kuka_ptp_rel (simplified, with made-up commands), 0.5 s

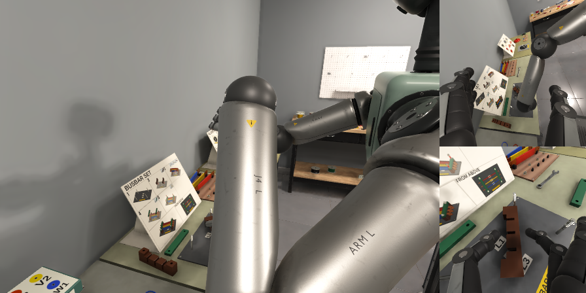R joints 69 -3 -129 58 -75 -50 -56, 618 -180 910, 59 -56 -58, -68 -73 1, 44, tips 0 -32 145, 23 102 129, 0 30 147, -23 102 129. L joints 42 52 -14 144 -65 0 163, 434 49 1381, 37 -85 -37, -88 -21 -42, 126, tips 0 76 145, 23 -74 147, 0 -74 147, -23 -74 147. Torso joints 933. Base. Camera 196 652 1548, 42 -85 -31, -89 -45 1

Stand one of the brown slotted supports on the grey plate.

R: PTP_REL {A1 -6.45, A2 0.08, A3 4.21, A4 -8.60, A5 7.93, A6 -4.81, A7 -10.96}
R: GRIP(43.8)
L: PTP_REL {A1 -0.17, A2 0.04, A3 0.05, A4 0.03, A5 0.06, A6 -0.02, A7 -0.10}
